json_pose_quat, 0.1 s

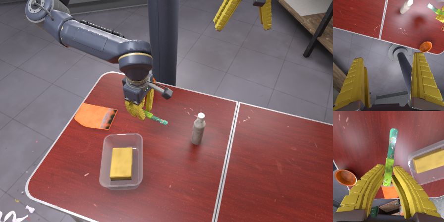R 598 -58 104, -1 0 -100, 90 -44 -1, 17. L 470 240 353, 0 0 -100, 7 -100 0, 110. Camera 1117 35 778, -61 -1 -79, -2 100 0
{"right": {"position": [0.598, -0.058, 0.104], "rotation": [0.000, -0.849, -0.529, 0.005], "gripper": 0.017}, "left": {"position": [0.470, 0.240, 0.353], "rotation": [0.000, 0.999, 0.033, 0.000], "gripper": 0.110}}

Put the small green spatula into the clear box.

{"right": {"position": [0.628, -0.071, 0.102], "rotation": [-0.001, -0.909, -0.417, 0.001], "gripper": 0.003}}
